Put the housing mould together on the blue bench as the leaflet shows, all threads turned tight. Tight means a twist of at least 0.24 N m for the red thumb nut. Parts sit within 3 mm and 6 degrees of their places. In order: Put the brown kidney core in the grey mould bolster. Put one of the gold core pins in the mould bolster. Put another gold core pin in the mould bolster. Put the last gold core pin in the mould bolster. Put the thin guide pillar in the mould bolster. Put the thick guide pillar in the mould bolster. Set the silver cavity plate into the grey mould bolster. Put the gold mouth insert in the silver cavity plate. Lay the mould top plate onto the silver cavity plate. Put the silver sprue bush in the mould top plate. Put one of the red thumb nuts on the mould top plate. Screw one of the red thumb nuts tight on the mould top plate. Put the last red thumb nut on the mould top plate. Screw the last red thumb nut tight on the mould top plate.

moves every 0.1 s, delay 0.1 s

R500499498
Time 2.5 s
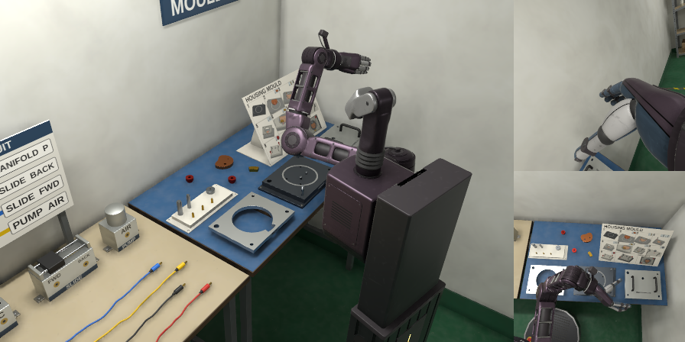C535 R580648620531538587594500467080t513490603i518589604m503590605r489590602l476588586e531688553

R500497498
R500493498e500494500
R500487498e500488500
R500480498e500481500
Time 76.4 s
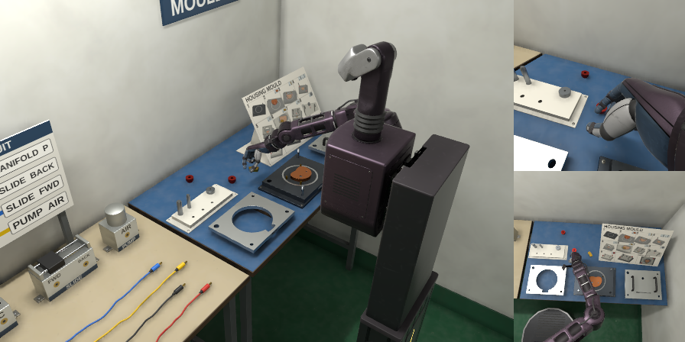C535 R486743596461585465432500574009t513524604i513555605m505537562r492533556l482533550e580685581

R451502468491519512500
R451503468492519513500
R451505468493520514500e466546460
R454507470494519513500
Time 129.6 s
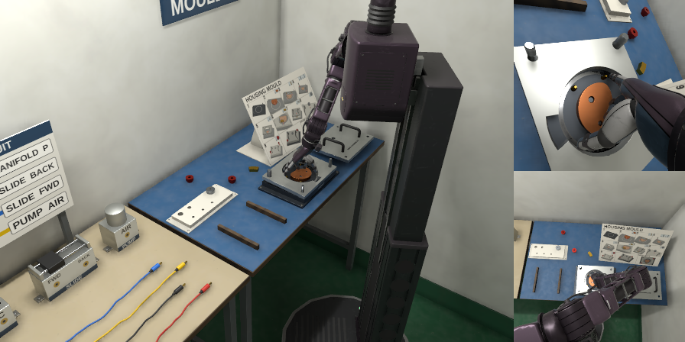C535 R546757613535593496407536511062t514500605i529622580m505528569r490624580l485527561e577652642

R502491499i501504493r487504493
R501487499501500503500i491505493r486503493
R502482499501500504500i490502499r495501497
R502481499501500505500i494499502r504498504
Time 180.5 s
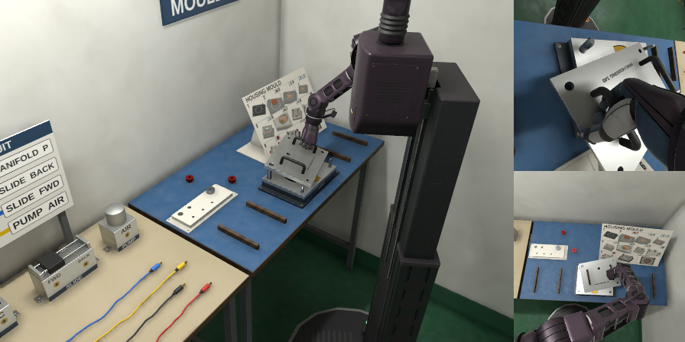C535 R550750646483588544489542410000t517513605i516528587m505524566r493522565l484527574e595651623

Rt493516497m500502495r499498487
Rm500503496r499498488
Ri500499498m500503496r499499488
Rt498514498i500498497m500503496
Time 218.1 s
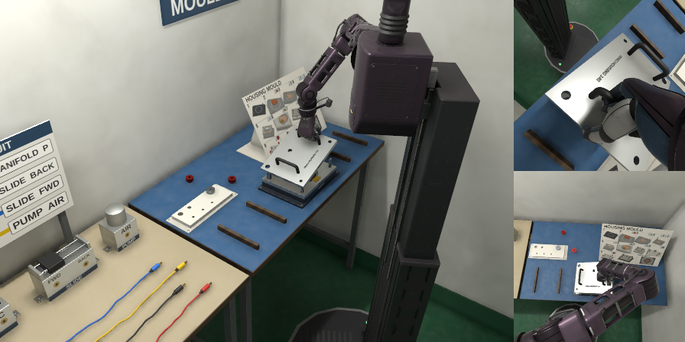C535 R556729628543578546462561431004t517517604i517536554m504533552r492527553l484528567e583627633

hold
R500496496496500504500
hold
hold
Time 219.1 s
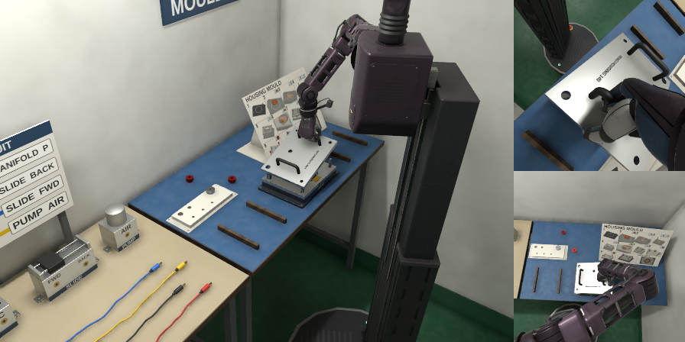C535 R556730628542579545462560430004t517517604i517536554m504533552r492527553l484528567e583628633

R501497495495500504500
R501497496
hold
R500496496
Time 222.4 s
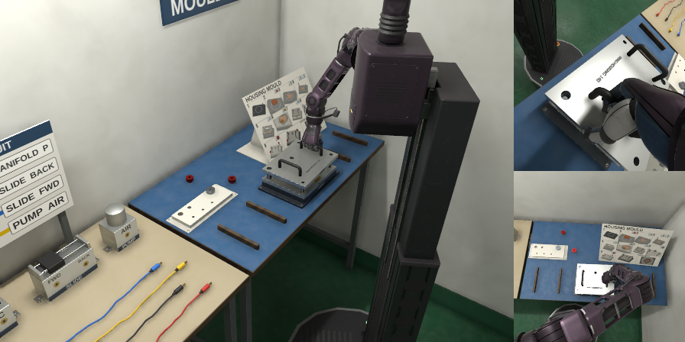C535 R558745631527593524455534418005t518517604i517536554m504533552r492527553l484528567e585638630

hold
hold
R499495496496500504500
R499497496
R499499496495500505500
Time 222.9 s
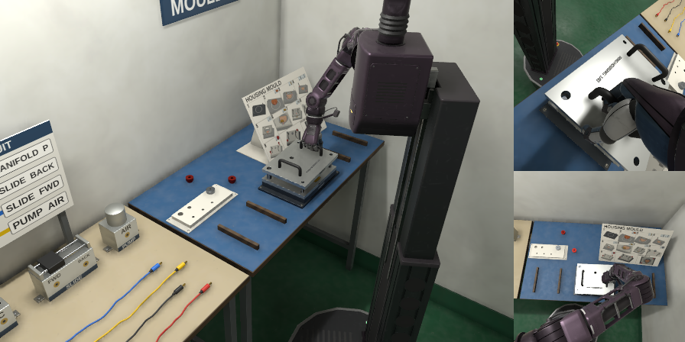C535 R558745631526593524455534418005t518517604i517536554m504533552r492527553l484528567e585638630

R498500496494500506500
R499500497494500506500
R499500496494500505500
R499500496i501499499m500502502r500502502l500500501
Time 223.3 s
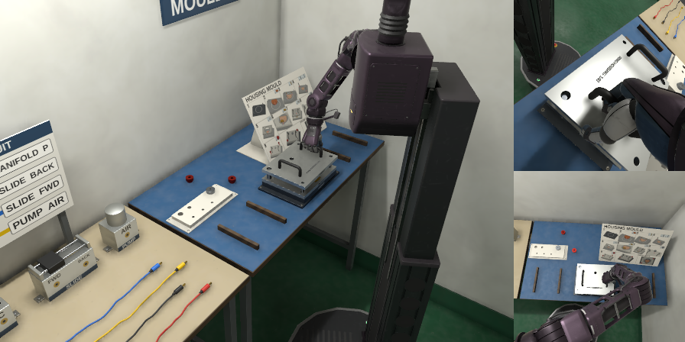C535 R558747631524595521454530417005t518517603i517536554m504533552r492527553l484528567e585641629

R499500496495500504500i501498499m501503504r499503504
R498501496m501504504r499503504l500500501
R499502496496500505500i500498494l501499499
R499503496i500499492m500502500r500500499l502497496
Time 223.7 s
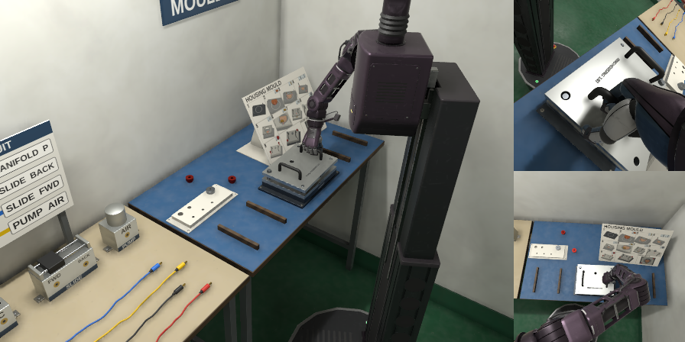C535 R558750631523595519454528416006t518517604i518536558m505536556r492530558l483529571e585644628

R499503496i499500492m499499497r500498496l504496493
R498503496
R498502496
R499501496
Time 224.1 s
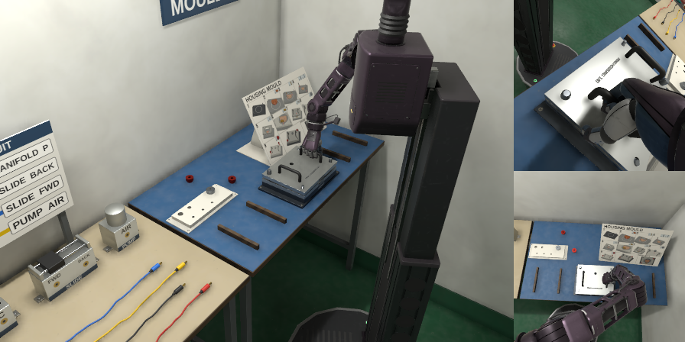C535 R558754631522596519454528416007t518516603i517536556m504535555r492529556l484527568e585648626

R499500496
R499499496
hold
hold
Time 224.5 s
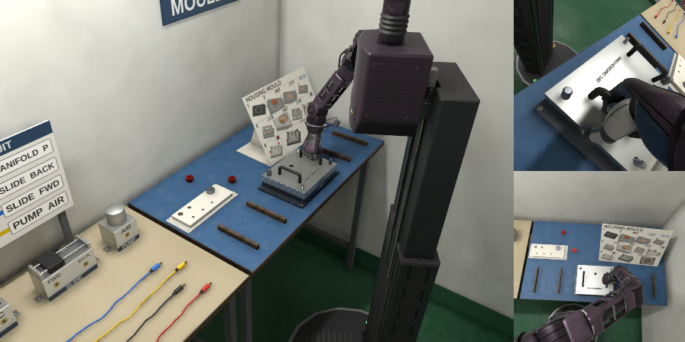C535 R558756631522596519454527416006t518516604i517536555m504535555r492528555l484527567e585650625

R498496496t506493501i500497503m500498505r500499507l500503506
Rt511488502i500497504m500501509r500502510l498508509
Rt515493502i501499506m501502510r500503511l498508509
Rt513498501i501499506m501503510r500504511l497509508
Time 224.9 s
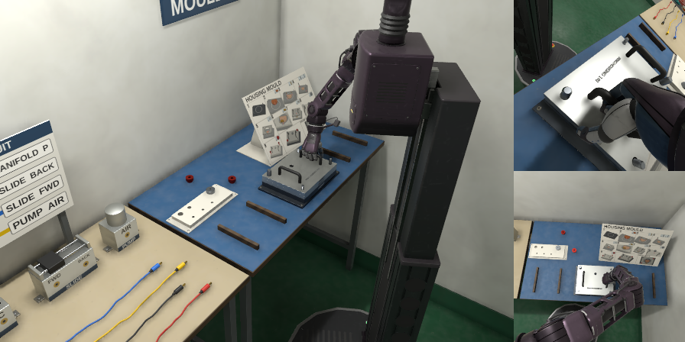C535 R558755631520596518453525415014t528507606i517533560m505535563r492530565l482533576e585650625

R500501497502500497500t499496500i501499506m500504510r500502508l499504505
Rt491497500i500498504m499505510r500500506l501501503
Rt490498500i499497503m500500506r500499504l502499502
Rt492497500i499497502m500496502r500499504l501499502
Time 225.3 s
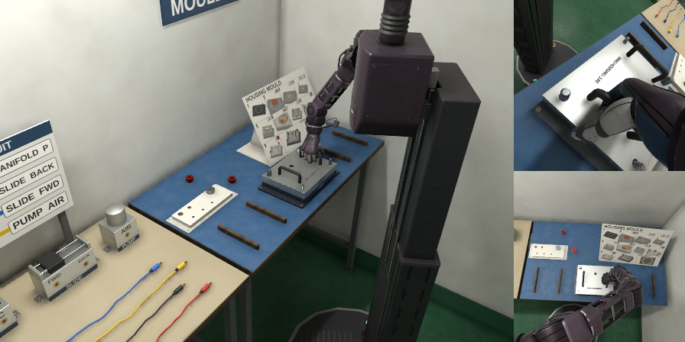C535 R558756630523595519454528416017t525505606i518531567m504539575r492531574l481537581e584651625

Rt492493500i499497503m500494501r500499505l500501503
Rt492491499i499498503m500495501r500500505l499502503
Rt493492499i499498504m500497503r500500505l499503503
Rt496495499i500499504m500498504r500501505l499503503
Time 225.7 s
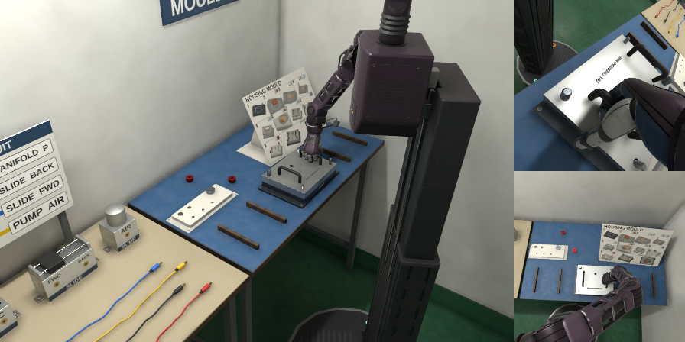C535 R558756631523595519454528416020t515497605i516528571m505532577r492530581l480539585e584651625

Rt498497499i500499504m500499504r500501505
Ri500500505m500499505r500501505
R500500500i500500505m500500505r500501505
R500500502t499499500i500500505m500500505
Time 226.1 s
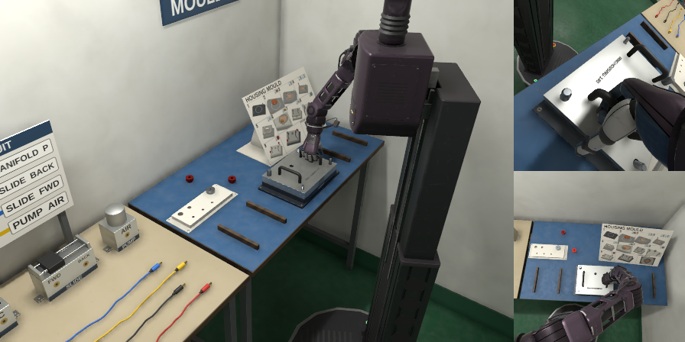C535 R558756631523595519454528416022t513494605i516527577m505531583r492532587l480541587e584651625

Ri500500505m500501505
Ri500500505m500501505
Ri500501505m500501505
Ri500501505m500502506
Ri500501504m500503506
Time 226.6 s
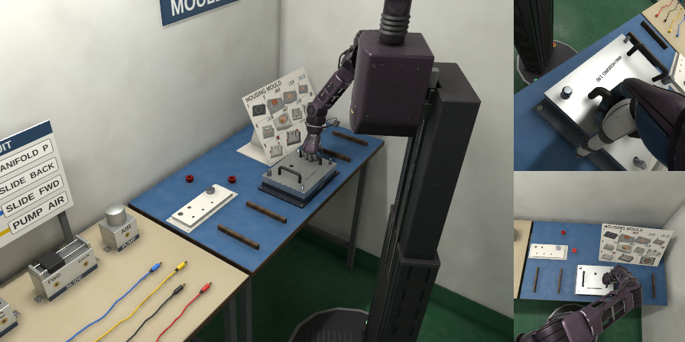C535 R558756631523595519454528416023t512494604i517528586m505531590r492532589l479541587e584651625

R500500500501499500500i500501504m499505506
R500499499502498501500i500501504m499506505
R500498499503497502500i500501504m498507503
R500497498504495503500i500501504m499507501
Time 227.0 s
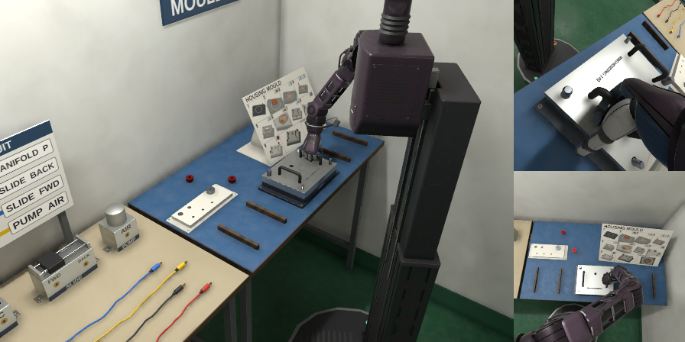C535 R558755631521595522455530416025t512494605i517531592m504533593r492532589l479541587e585650625

R500497497505494503500i500501503m500505499
R500497495505495503500i500500501m500501497
R499498494504497502500i500498497m499496495
R497499492i499498496m500495498
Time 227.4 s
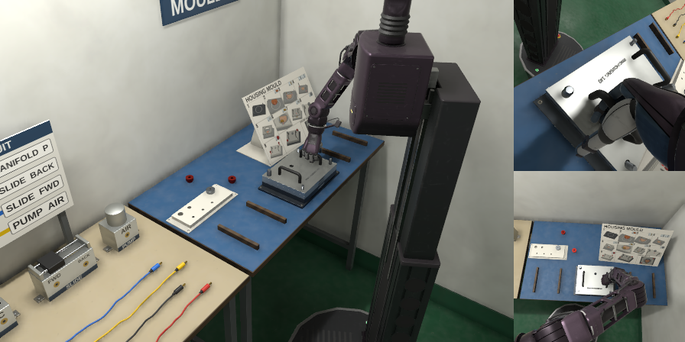C535 R558755630516594530460534415027t512494605i517532594m504536590r492532589l479541587e586646627

R495501491501501501500i500498496m500496500
R494501490501503500500i500500499
R494500489501504500500
R494498489501504500500i500501501m500500501
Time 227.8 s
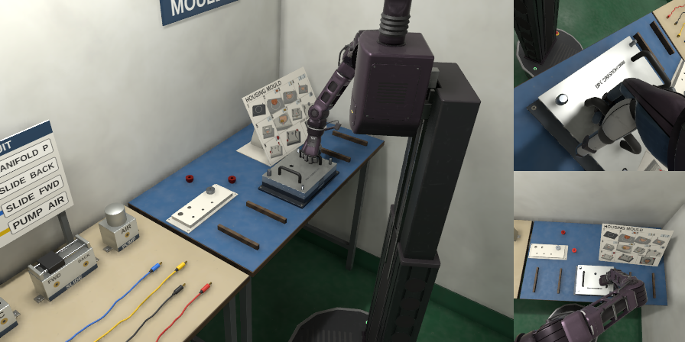C535 R556755627516594531457535417025t512494605i516530591m504532590r492532589l479541587e585646627

R495494490500504500500
R494490490500504500500
R494484490500503500500
R493479489500503500500
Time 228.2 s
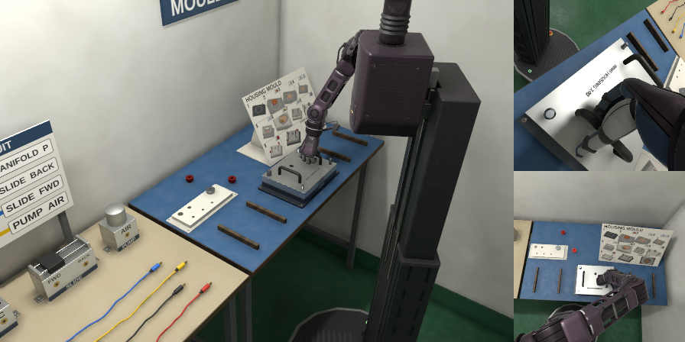C535 R554751623518594530453535419025t512494605i516531592m504533591r492532589l479541587e584643629

R493474490
R494472490
R495476491500501500500
R496483493
